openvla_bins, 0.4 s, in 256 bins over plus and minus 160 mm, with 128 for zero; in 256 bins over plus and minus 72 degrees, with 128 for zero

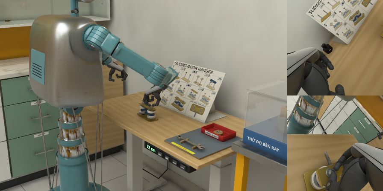R 44 64 2014, 0 95 30, -91 -12 39, 2, tips 18 34 106, 18 58 108, 6 45 63. L -162 -86 2256, 0 95 31, -96 9 -27, 27, tips 16 -18 106, 17 -76 107, 6 -44 74. Base. Camera 749, 0 -95 -31

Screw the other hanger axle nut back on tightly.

131 129 127 127 205 153 0 128 128 128 128 128 128 128 128 128 128 128 128 128 128 128 72 128 128 128 128 128 128 128 128 128 128 128 128
